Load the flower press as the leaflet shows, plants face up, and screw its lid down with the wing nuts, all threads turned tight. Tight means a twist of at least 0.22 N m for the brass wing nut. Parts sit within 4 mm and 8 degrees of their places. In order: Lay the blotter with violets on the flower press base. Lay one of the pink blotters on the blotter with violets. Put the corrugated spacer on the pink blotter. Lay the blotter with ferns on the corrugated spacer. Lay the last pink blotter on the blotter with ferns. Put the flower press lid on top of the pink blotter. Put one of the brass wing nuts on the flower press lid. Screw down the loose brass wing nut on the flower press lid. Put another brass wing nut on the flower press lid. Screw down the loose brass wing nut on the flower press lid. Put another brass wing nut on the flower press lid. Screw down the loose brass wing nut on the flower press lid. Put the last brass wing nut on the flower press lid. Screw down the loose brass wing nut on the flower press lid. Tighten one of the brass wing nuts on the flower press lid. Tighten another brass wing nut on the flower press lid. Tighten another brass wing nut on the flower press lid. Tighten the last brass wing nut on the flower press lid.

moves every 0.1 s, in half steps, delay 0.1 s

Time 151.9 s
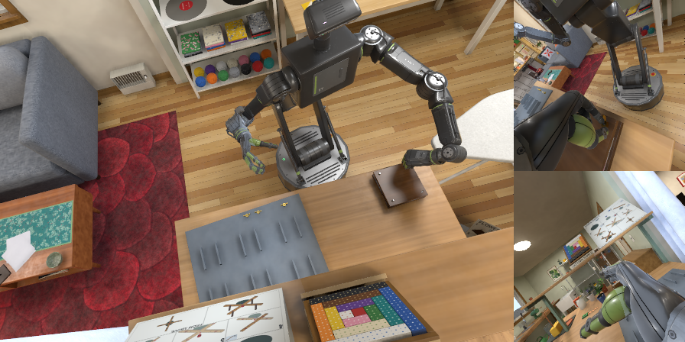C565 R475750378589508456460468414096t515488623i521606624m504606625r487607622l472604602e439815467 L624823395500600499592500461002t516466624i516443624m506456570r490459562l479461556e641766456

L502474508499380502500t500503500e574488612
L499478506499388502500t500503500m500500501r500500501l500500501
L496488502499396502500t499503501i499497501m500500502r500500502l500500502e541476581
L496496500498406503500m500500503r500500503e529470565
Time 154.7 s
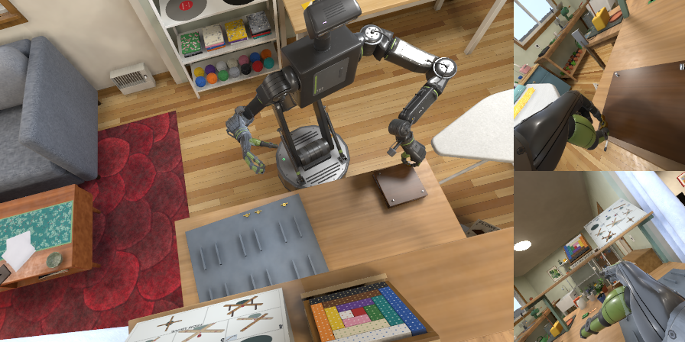C565 R475750378589508456460467414096t515488623i521606624m504606625r487607622l472604602e439815467 L624825397500600500423500564006t517468624i516439625m506456574r490460566l479461559e653763472

L500496504500606500500t500485494i503517493m500500497r500500497e529466565
L501498503497592501500t499489496i503514495m500500497r500500497l501499498
L501498503497576501500t498493498i502511497m500500497l501499498e510474527
L500498504499568502500t498494498i501510497m500500497r500500497l501499498
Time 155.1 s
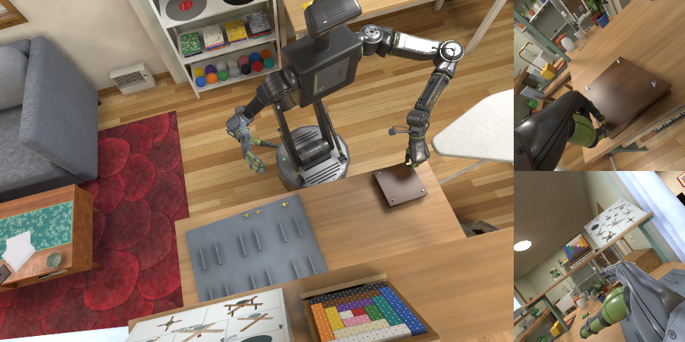C565 R476750379589508456460467414096t515488623i521606624m504606625r487607622l472604602e439815467 L624825397501600501490499599000t518463623i516440625m506456570r490460562l479460556e660758486

L501498503500564500500t498497499i500508498m500500497r500500497l500500498
L502498501500562500500t499500500i501506498m500500497l500500498
L502498501500562500500t499501501i501504499r499499498l500499498
L503498502500564500500t498502500i500503499r499498500l500499500e494536490
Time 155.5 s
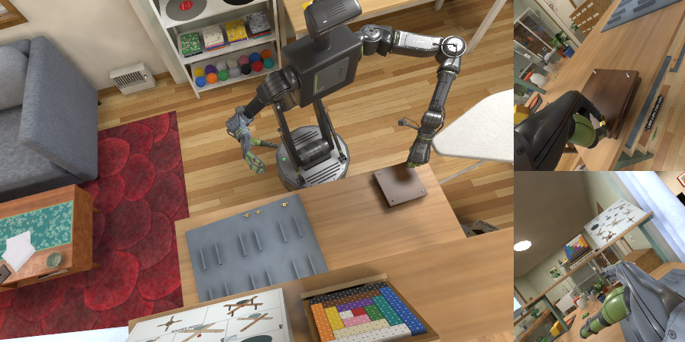C565 R476750378589508456460467414096t515488623i521606624m504606625r487607622l472604602e439815467 L624825397501600500537499593001t517464623i515439625m506456566r491460559l479460553e660754487

L502498504500566500500i500502499m500500502r500499501l500500502
L502500504500576500500t497502500i500501499m500500503r500500503l500501503
L501500503500590500500t498501500m500500504r500501503
L501500503503602499500t499496499i501507498m500500502
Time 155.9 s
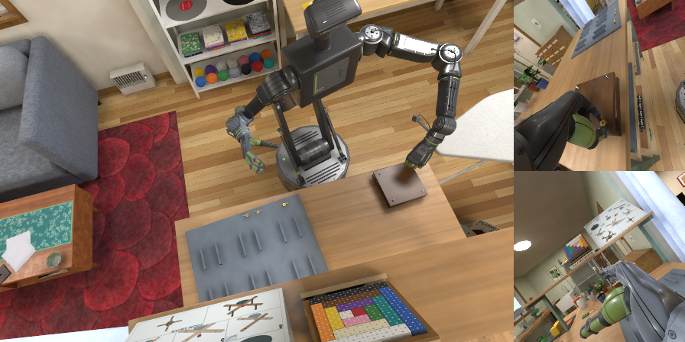C565 R476750379589508456460467414096t515488623i521606624m504606625r487607622l472604602e439815467 L624824397501600500578500563004t517466623i515437625m506456567r490459560l478459554e658761482

L499500502501612498500t500492498i502512497m500500499r500499499l500500499
L499500502501618498500t500495499i502509498m500500497r500500497l500499498e432500389
L502498504501622498500t499496499i501509498r500499497
L502496504501594498500t499495499i501509498m500500497r500499497l501499498
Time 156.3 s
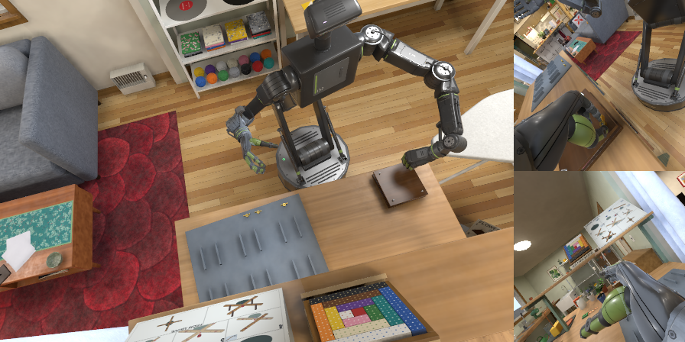C565 R476750378589508456460467414096t515488623i521606624m504606625r487607622l472604602e439815467 L624825396500600500599500488001t516464623i516439625m507456567r490459560l478459554e647765463

L502498504501546498500l500499498
L504498505501512498500t499499500i500503499m500499498
Lt499500499i500502499m500499501r500500501l500501501
L504498505500500500500m500500502
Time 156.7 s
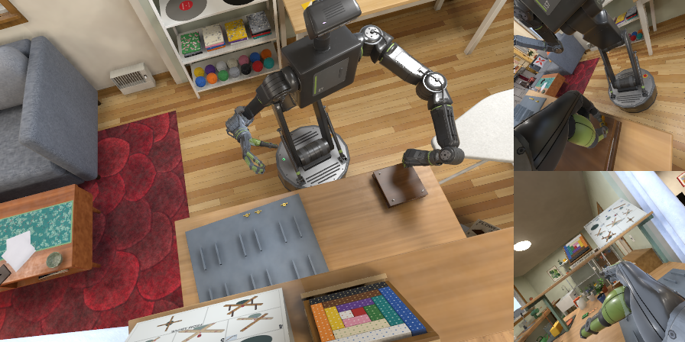C565 R475750378589508456460467414096t515488623i521606624m504606625r487607622l472604602e439815467 L624824397500600500585500447002t516465624i516440625m507456564r490458557l478458552e639764453

Lm500500503r500501502l501501502
Lt500499500r500501502
L501494503500472500500i500501500m500500501r500500501
L500488500498426499500t500500501i500500501m500500499r500499499l500500499e555494561
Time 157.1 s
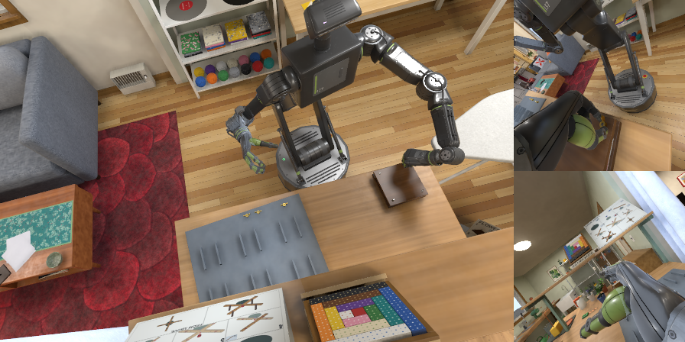C565 R475750378589508456460467414096t515488623i521606624m504606625r487607622l472604602e439815467 L624824397500600500585500447003t516465623i515439625m507456567r490459559l479459554e639764453

L500478500497392501500t500502500i500498500e577490595
L501470503499380502500e576484608
L498474503498384503500t500504500i500498499m500500502r500501503l500500502e563482603
L497484501496394502500i500498500r500502504l500500503e546478589
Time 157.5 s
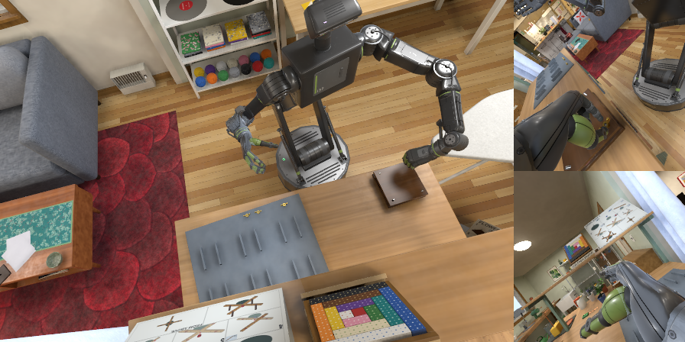C565 R476750379589508456460467414096t515488623i521606624m504606625r487607622l472604602e439815467 L624821396501600501599499513005t516466623i516438625m507456566r490458558l478459553e652762469

L497492501496402502500t500502501r500501503l500501503e533468572
L497494501498416503500m499500502r500500502l500500503e521456547
Re499502497 L496498502499430502500r500500502
L498498503499436502500t500501500m500500502r500501503l500500502
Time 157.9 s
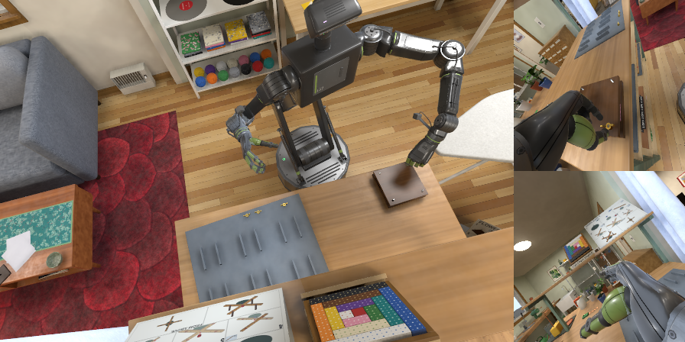C565 R476750379589508456460467414096t515488623i521606624m504606625r487607622l472604602e439816467 L624820396501600500561499579009t515470624i516436625m506456569r490459563l478460557e660753485

L497494501499438502500m500500502r500500502
L498500503501438503500m500500502r500500502l501501502
L497498501499440502500m500500502
L499498502500440500500m500500502
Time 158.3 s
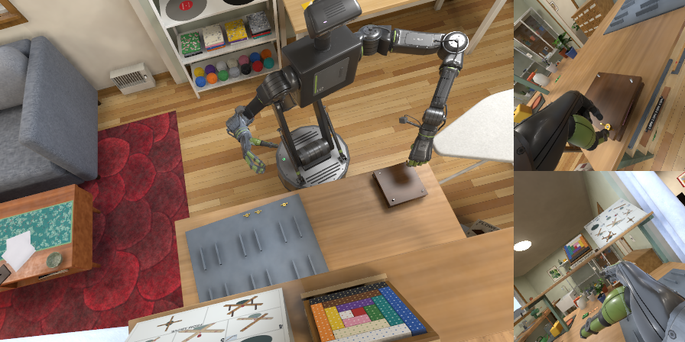C565 R476750379589508456460467414096t515488623i521606624m504606625r487607622l472604602e439815467 L624819397500600500525499597010t515470624i516436625m506456571r490460565l478460559e660748487

L499498502500434500500m500500502
L500498500500418500500m500500502e489510466
L501498498499406502500m500500502
L501498498499394502500e468510426
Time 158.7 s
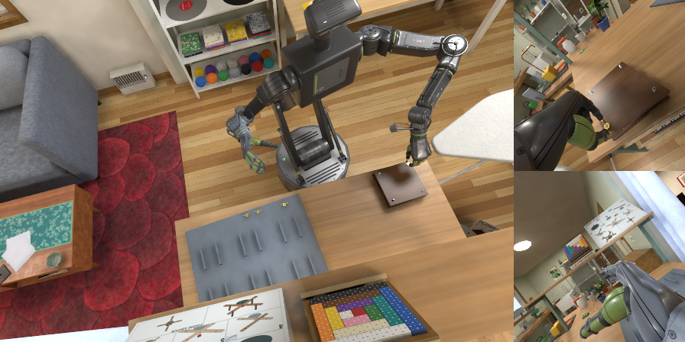C565 R476750379589508456460467414096t515488623i521606624m504606625r487607622l472604602e439815467 L624819397500600501474499597010t515470624i516436625m506456573r490460566l479461560e659750483

L500500500500384500500
L500500500501378498500e445516404
L500500500500382500500
L499500502500420500500
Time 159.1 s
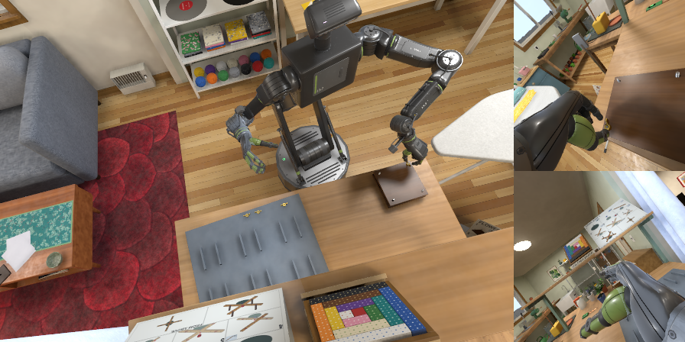C565 R476750379589508456460467414096t515488623i521606624m504606625r487607622l472604602e439815467 L624819396500600499411500546010t515470624i516436625m506456574r490460566l479461560e651753466

L500500504503466499500
hold
hold
hold
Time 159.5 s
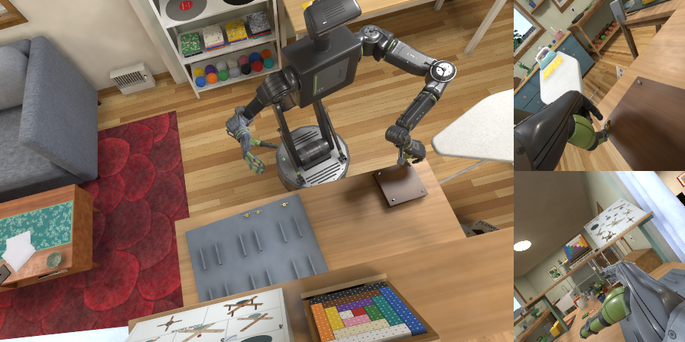C565 R476750378589508456460467414096t515488623i521606624m504606625r487607622l472604602e439815467 L624819396501600500401501512010t515470624i516436625m506456574r490460566l479461560e645756459

hold
L500518504500518500500
L500534507500542500500t500498500i500503500e520502525
L502526508500574500500t501492498i501507498m500500499r500500499l500500499e539490552
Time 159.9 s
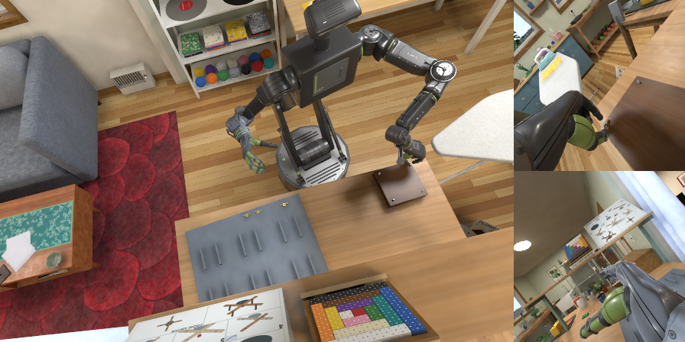C565 R475750378589508456460468414096t515488623i521606624m504606625r487607622l472604602e439815467 L624821396501600500401501517010t515470624i516436625m506456574r490460566l479461560e646756460

L502506504499600502500t500498500i500502500m500500501r499500500l500501500e549478572
L501498503500612500500t501490497i501509497m500500499r500500499l500500499
L498498503500614500500t501482493i503518493m500500497r500500497l500500497
L499498502500602500500t501480492i504521491l501500497e532486569
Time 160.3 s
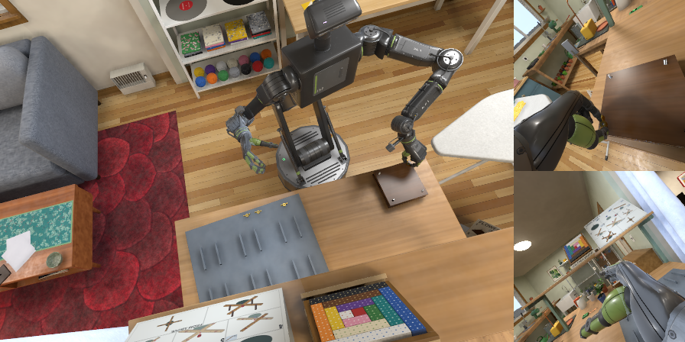C565 R476750379589508456460467414096t515488623i521606624m504606625r487607622l472604602e439816467 L624825397500600500433500575004t516466624i516439625m506456574r490460565l479461559e655753473

L499498502499592502500t500485494i503520492m500500497r500500497l501499497e518472549
L496498502499582502500t500489496i502517493m500500497r500500497l501499498
L498500503499568502500t501491497i501513495m500500497l500500498e504472516
L501500503499556502500t500494498i501507497m500500497r500500497l500500498
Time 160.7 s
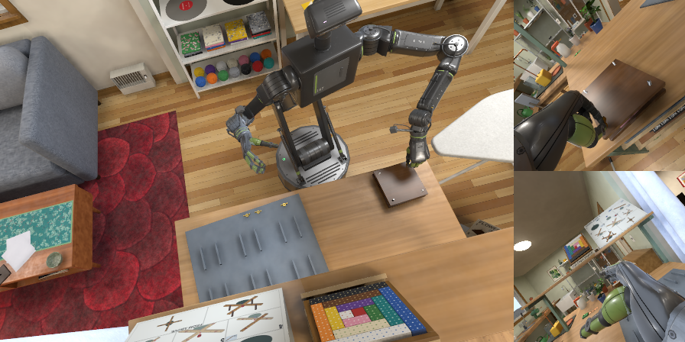C565 R476750379589508456460467414096t515488623i521606624m504606625r487607622l472604602e439815467 L624824397501600500497500600000t516459621i517445623m507456570r490460562l479460555e659749484

L501500503500552500500t500498500i500504499m500500497l500500498
L502500501500550500500t500502501i500501500m500500497r500499497l500499498
L502500501501552498500t500504501i500498501m500500497l500499498e503536502
L502502501499556497500t499505501i500496501m500499498r499499499l500499499e502562504
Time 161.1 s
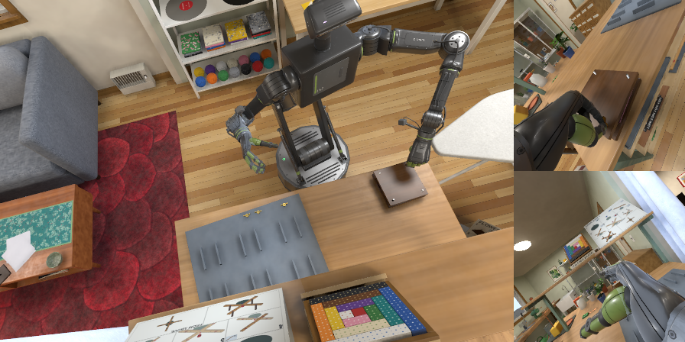C565 R476750379589508456460467414096t515488623i521606624m504606625r487607622l472604602e439815467 L624824397500600500536500593000t517459622i517445623m507456566r490460558l479460553e659746484

L502502501500558500500i499497501m500500501r499499501l500500501e498568499
L501502503500560500500t497505502i499497502m500500503r500499502l500500502e492566486
L502504501501578498500t497504502i499498501r500500503l500501503e480562466
L503504502501598498500m500500502
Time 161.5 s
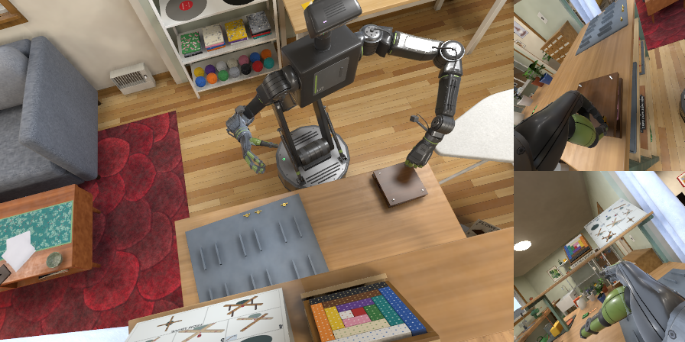C565 R476750379589508456460467414096t515488623i521606624m504606625r487607622l472604602e439815467 L624824397500600500571500570000t518460622i516442624m507456566r490458558l478459553e659759483

L504504500501608498500i500501500m500500502r500501502
L503504499501614498500i500501500m500501503r500500502l501500501
L503506499501616498500t497505502i500501500r500500502l501500502e427496394
L502504501502610497500r500500502
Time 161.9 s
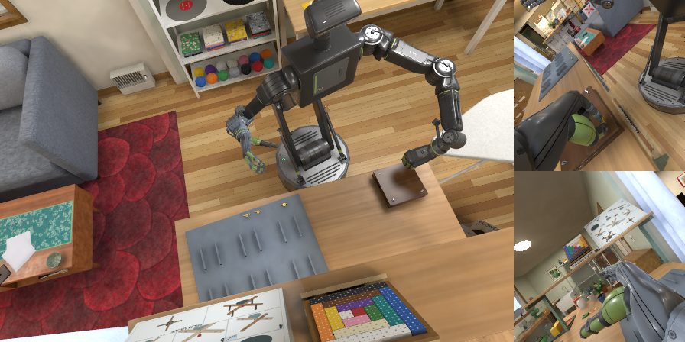C565 R475750379589508456460467414096t515488623i521606624m504606625r487607622l472604602e439815467 L624824397500600499600500501000t518460622i516440625m507456569r490459561l478460555e650765467

L502498501502538497500t497507502i500499500m499500502
L504490500503446499500t497509502i500498500r500500502l500500502e536492542
L507480504500392500500t496510501i499495500m500500502r500500502e573490593
L504472505500380500500m500500502r500500502e572484608
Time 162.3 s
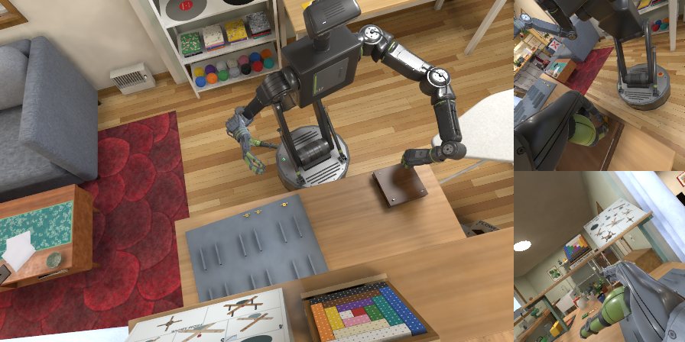C565 R475750378589508456460468414096t515488623i521606624m504606625r487607622l472604602e439815467 L624823396500600500599500486003t516466624i516439625m506457572r490459564l479460558e650763466

L500476504499386502500m500500502l500501501e557480602
L498486503499396502500r500501501e541472581
L496494502499406502500e529460565
L497496501497422501500
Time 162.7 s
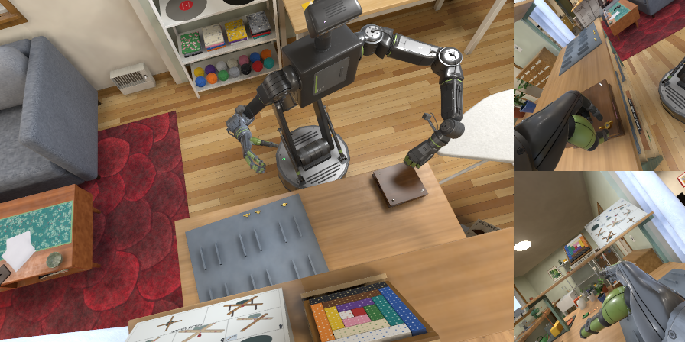C565 R476750379589508456460467414096t515488623i521606624m504606625r487607622l472604602e439815467 L624820397501600501583499555009t515471624i515436625m506457574r490459565l478461559e658759480

L499496502497432501500e511460525
L499498502499436502500
L498496503499438502500
L496498502499440502500e498478496
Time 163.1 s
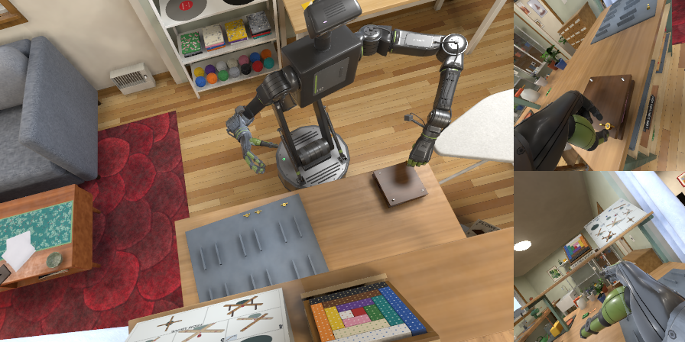C565 R476750379589508456460467414096t515488623i521606624m504606625r487607622l472604602e439815467 L624820397501600500543500590010t515471624i515436625m506457574r490460566l478461559e660751487

L499498502500440500500
L499498502502440501500
L500496500499430502500
L502500501500414500500
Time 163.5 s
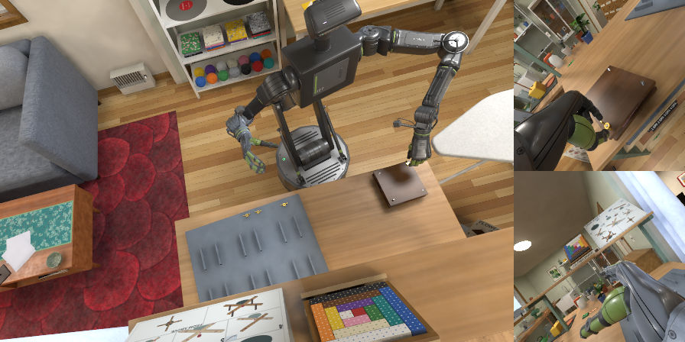C565 R476750379589508456460467414096t515488623i521606624m504606625r487607622l472604602e438816466 L624819397500600500500500600010t515471624i515436625m506457574r490460566l478461559e660749486

L503498499500402500500e478512439
L500498500500390500500
L500498500500382500500e455510410
L500502500500380500500
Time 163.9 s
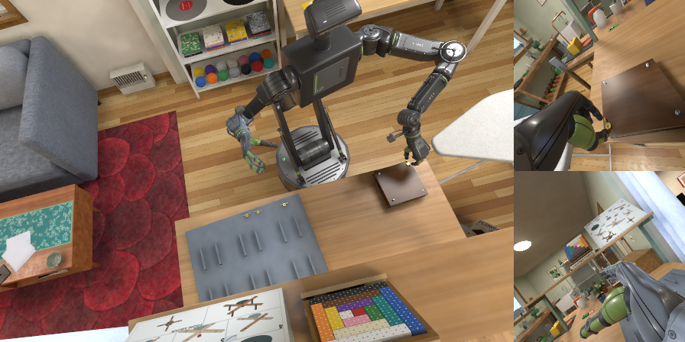C565 R476750379589508456460467414096t515488623i521606624m504606625r487607622l472604602e439815467 L624819397500600500427500568010t515471624i515436625m506457574r490460566l478461559e653752470

L500500500500390500500
L498500503502432501500
hold
hold
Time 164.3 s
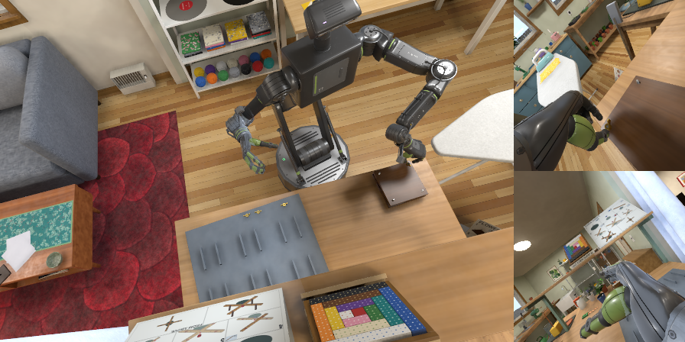C565 R475750378589508456460468414096t515488623i521606624m504606625r487607622l472604602e439815467 L624819397500600499401500513010t515471624i515436625m506457574r490460566l478461559e646756460

hold
hold
L501502503500502500500
L501518503500510500500e502502504
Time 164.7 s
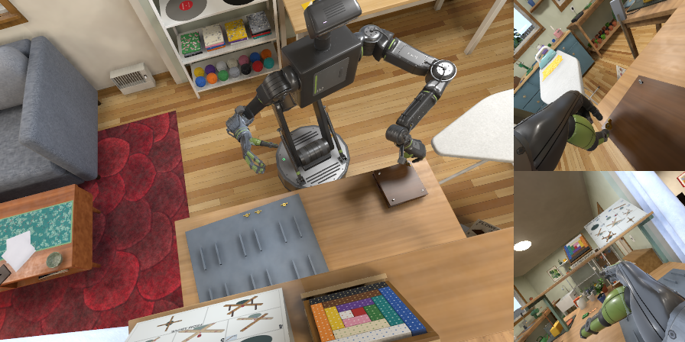C565 R476750379589508456460467414096t515488623i521606624m504606625r487607622l472604602e439815467 L624820397500600500401500512010t515471624i515436625m506457574r490460566l478461559e646756460

L501532503500526500500i500501500e509504512
L502524504500562500500t501492498i501508498m500500499r500500499e527494537
L501508503500598500500t500497500i500502500m500500501r500499500e545486565
L501496503498614499500t501490497i502509497m500500499r500499499l501500499e552478583
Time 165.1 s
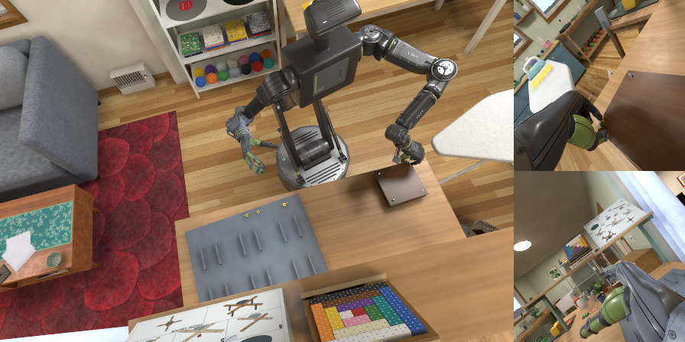C565 R475750378589508456460468414096t515488623i521606624m504606625r487607622l472604602e439815467 L624825397500600501410500543004t515467623i516439624m506457574r490460565l478461559e651755467

L500496504498618499500t501482494i503518493m500500497r500500497l501500497
L499496502500612500500t501479492i504521491r500500497
L499496502499606502500t500483494m500500497r500500497e522470559
L499498502499588502500t500485495i503518493m500500497r500500497l501499498
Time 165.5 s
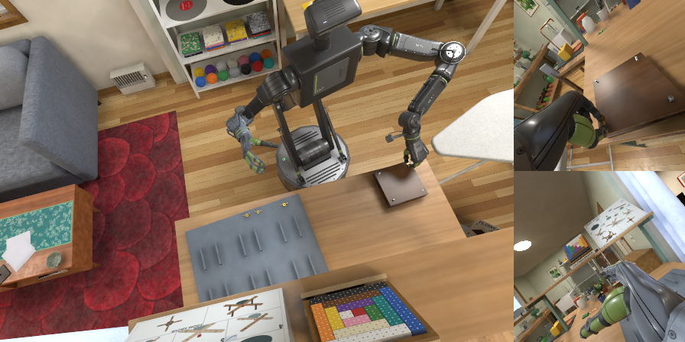C565 R476750379589508456460467414096t515488623i521606624m504606625r487607622l472604602e439815467 L624825397501600501463499593000t517463623i516441624m506457571r490460563l479461557e658752480

L498500503499568502500t500491497i501514495m500500497l501499498e504470516
L501500503500556500500t500493497i500509497m500500497r500500497l500499498
L502502501500552500500t500498499i501504499m500500497r500500497l500500498
L502502501500550500500t500501500i500501500m500500497l500500498
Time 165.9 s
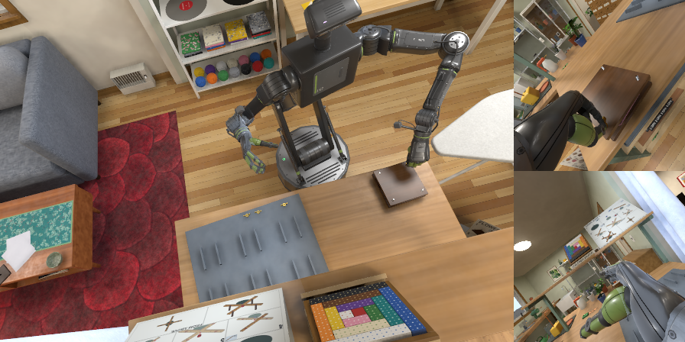C565 R476750379589508456460467414096t515488623i521606624m504606625r487607622l472604602e439815467 L624824397500600500518500598000t516459622i517446623m506456568r490460560l479460554e659746484

L503502502500552500500t499503501i499498501m500500497r500499498l500499498e504536505
L503502502500554500500t498505501i499496501m500499498l500499499e503560506
L503502502500554500500t498506501i499495501m500499501r499498500l500499501e499564497
Re498502499 L502502501500556500500t497505502m500500503r499499502l500500502
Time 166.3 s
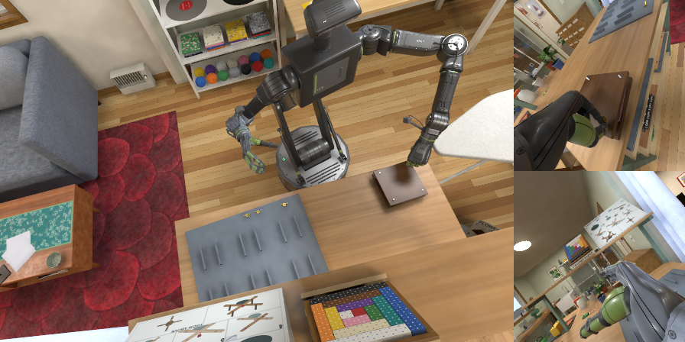C565 R475750379589508456460467414096t515488623i521606624m504606625r487607622l472604602e439815467 L624824397501600500554500584000t518460622i516445623m507456564r491459557l479459552e660751485

L501502503503570499500m500501504r500500503l500501503e484546468
L502504501503586499500t497502501i500500501r500501503
L500506500503600499500i500502500r500500501l501500500
L500504500501612498500i500502500m500500499e446512402
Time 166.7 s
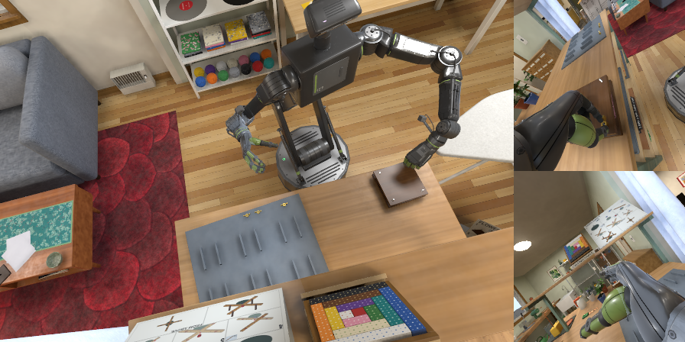C565 R476750379589508456460467414096t515488623i521606624m504606625r487607622l472604602e439815467 L624824397500600500588500547000t517464624i516441624m507457568r490459560l478460555e657761478

L500502500501618498500t497500500m500499500l501500500
L502502501503618499500t497501501i500501500m500500501r500500501
L502498501503564499500t499500500i500501500m500500501
L502490501501470498500t500499500r500500499e522492526
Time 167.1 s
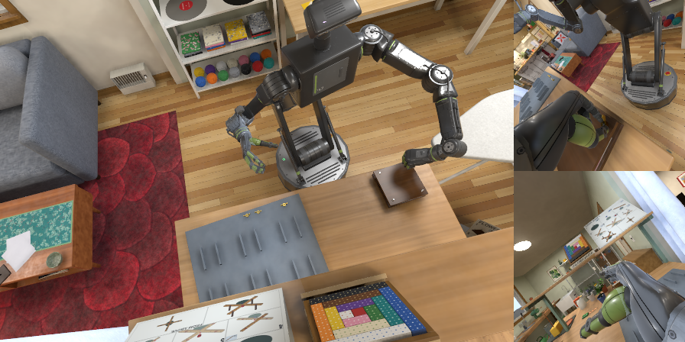C565 R475750379589508456460467414096t515488623i521606624m504606625r487607622l472604602e439815467 L624824397500600499594500465002t517464624i516440625m507456568r490459561l479460555e643763457

L502480504500404500500t500501500i500498500m500500499r500500499l500500499e569484581
L505472507499382502500t500503500i500497500
L500474507499384502500t499504500m500500502r500500502l500500501
L496480502499392502500t498504500i499497500m500501503l500501502e545472590
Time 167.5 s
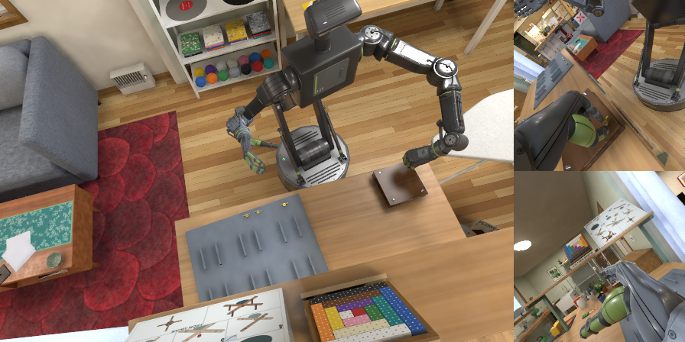C565 R476750379589508456460467414096t515488623i521606624m504606625r487607622l472604602e439816467 L625822397501600500599499512003t518466624i516439625m507456568r490459560l479460554e652761470

L495490501499402502500i499499500m500500505r500500503l501502503e530458564
L497496501498418503500m500500502l501501503e521450544
L498500503499434502500m499500502r500500502l500500502
L499494502499440502500m499500502r500500502
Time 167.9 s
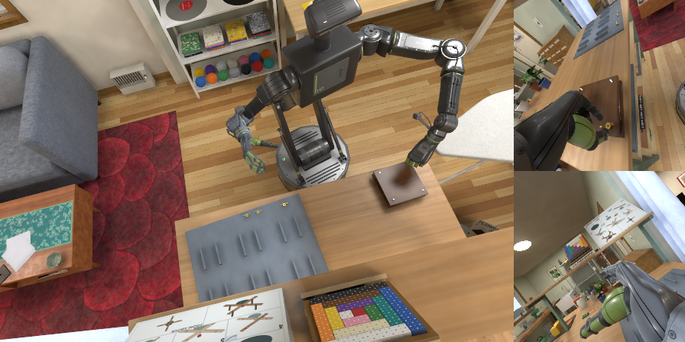C565 R476750379589508456460468414096t515488623i521606624m504606625r487607622l472604602e439816467 L624820397501600500566499575008t516469624i515436625m507457572r490459563l479462557e659753484

L498496503499442502500l500500501
L498498503499442502500r500501501l500500501e497466498
L499498502499444502500t499501500r500501501
L499498502500444500500
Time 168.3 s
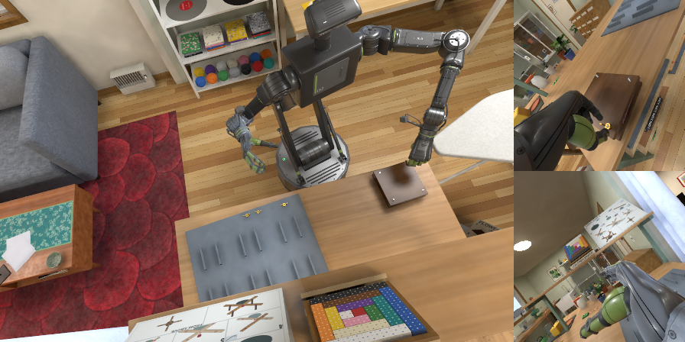C565 R476750379589508456460467414096t515488623i521606624m504606625r487607622l472604602e439815467 L624820397500600500528500596008t516469624i515436625m506457574r490459565l479461559e660745486

L500498500500444500500
L500498500500432500500
L500498500500414500500e488512461
L500498500499400502500
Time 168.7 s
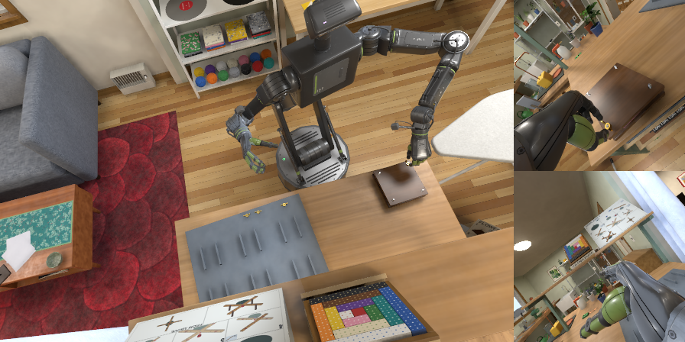C565 R476750379589508456460467414096t515488623i521606624m504606625r487607622l472604602e438816467 L624820397500600500484500599009t515470624i515436625m506457574r490460566l478461559e659746484

L500498500499390502500e464508422
L502500501500382500500
L500498500500380500500e443514407
L499502502502392501500
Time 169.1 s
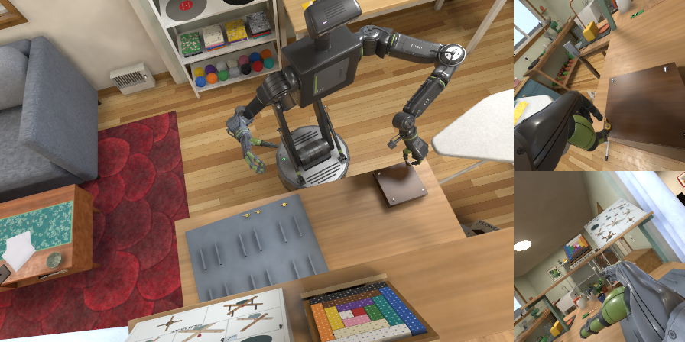C565 R476750379589508456460468414096t515488623i521606624m504606625r487607622l472604602e439816467 L624819397500600499419500558009t515470624i515436625m506457574r490460566l478461559e652749469

L500500504503438499500
L500500504503480499500
hold
hold
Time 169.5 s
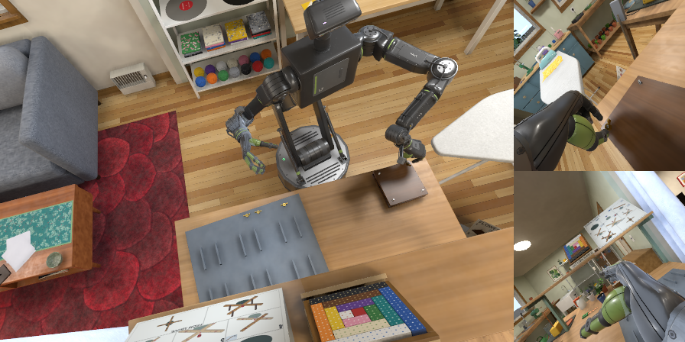C565 R475750378589508456460468414096t515488623i521606624m504606625r487607622l472604602e439815467 L624820397500600500401500512009t515470624i515436625m506457574r490460566l478461559e645752459

L500518504500504500500
L500534504500516500500
L501526505500556500500t501493499i501508498m500499499r500500499e525498533
L502508504500596500500t500498500i500502500m500499500r500500501e546480564
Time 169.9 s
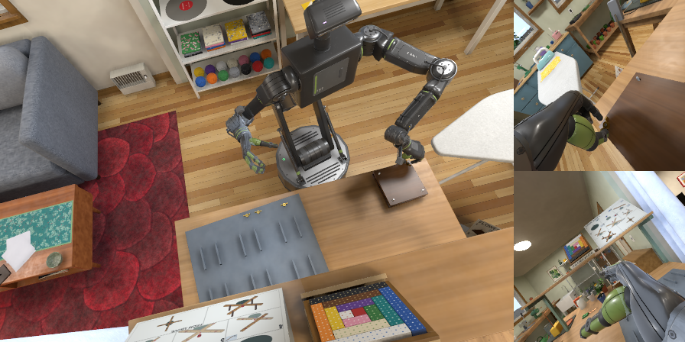C565 R475750378589508456460468414096t515488623i521606624m504606625r487607622l472604602e439816467 L624823398500600500401500517009t515470624i515436625m506457574r490460566l478461559e646753459

L502498504500616500500t501490497i502510497m500500499r500500499l501500499e555474585
L500496504500618500500t501482494i503518493m500500497r500500497l501500497
L498498503499612502500
L499498502499604502500i503517493m500500497r500500497l501500497e526480563
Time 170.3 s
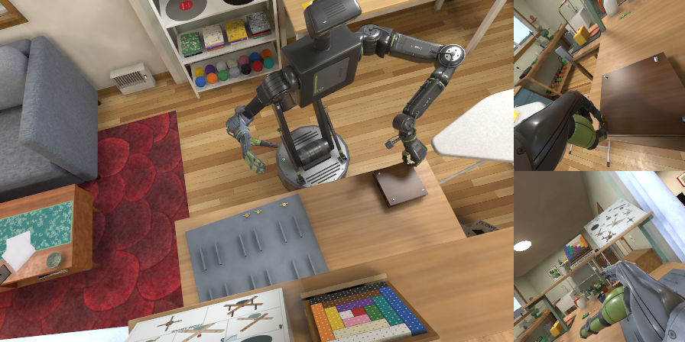C565 R476750379589508456460467414096t515488623i521606624m504606625r487607622l472604602e439815467 L624825397501600501442500581001t517464623i516441624m506457572r490460565l479461558e655749474

L499498502497586501500t499488496i503516494m500500497r500500497l501499497e511468534
L499498502497564501500t499490496i502514495m500500497
L499498502500550500500t499492497i502512496m500500497r500500497l500500498
L500500504500546500500t500496499i501508498m500500497r500500497l500500498
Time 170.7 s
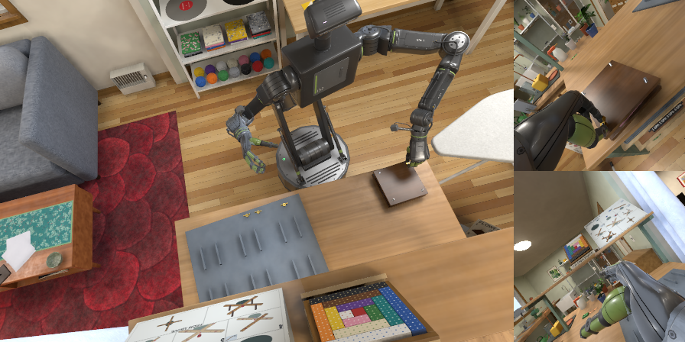C565 R476750379589508456460467414096t515488623i521606624m504606625r487607622l472604602e439815467 L624824397500600500502500600000t516461622i516443624m506456568r491460561l480460554e659744483

L501502503500546500500t499499500i500503499m500500497
L503502502500544500500t499503501i500499500m500500497r499499498l500499499e502510501
L503502502501546498500t499504502i500497501m500499499r499498499e508544509
L503502502501548498500t498505502m500500501r499498501l500499501e508562509
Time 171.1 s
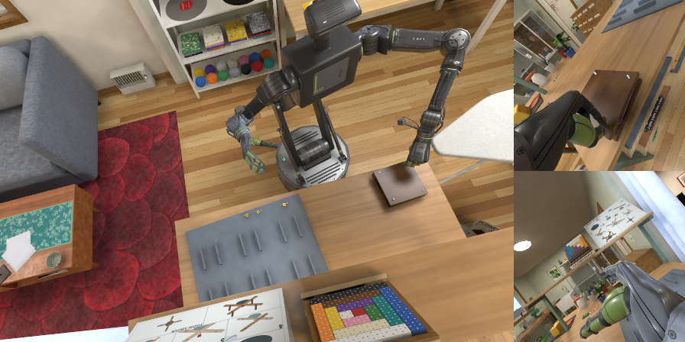C565 R475750379589508456460467414096t515488623i521606624m504606625r487607622l472604602e439815467 L624824397501600500535500594000t517460622i517446623m506456565r490460558l479460552e658742483

Re500502500 L503504502502550501500i499496502m500500503r500499502l500500502e504566505
L501504503502550501500t497506501i499496501m500501504r500500503l500500503e499566495
Re500500500 L501504503503564499500i499495501m500500504r500501503l500501503e489572482
L503504502503586499500m500500503r500501503
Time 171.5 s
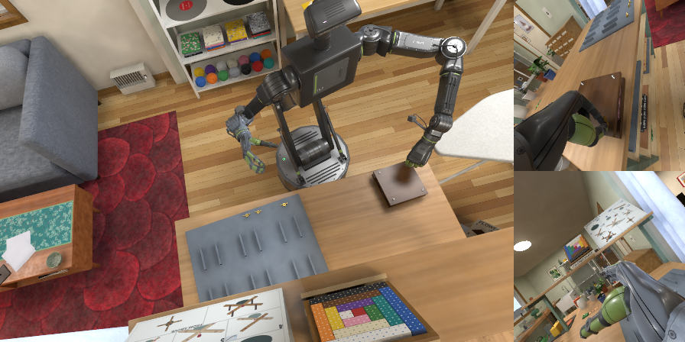C565 R476750379589508456460467414096t515488623i521606624m504606625r487607622l472604602e439816467 L624824397501600499566500575000t519460622i516444624m506456567r490458560l478460554e659754484

L506504501502602501500t497505502i500500501m500500503l501501502
L503504499502612501500t497503501r500500502
L500502500503618499500t498498500i501506499m500500501r500500501
L499502502501620498500t498499500i501505499m500500499r500500499l500499499e423494393
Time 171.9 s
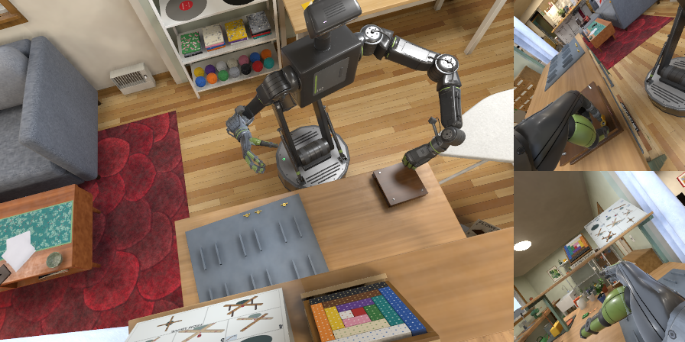C565 R476750379589508456460467414096t515488623i521606624m504606625r487607622l472604602e439815467 L624825397500600499600500503003t518465624i515438626m506456571r490459563l479461557e649764465

L499496502503584499500r500500499
L501488503503492499500t497501500i500502499m500500501r500500501l500500501
L502480504500414500500t497504500i499498499m500500502r500500502l500501502e561492574
L505472507499384502500t498505500i499495500r500501503l501501503e576482604
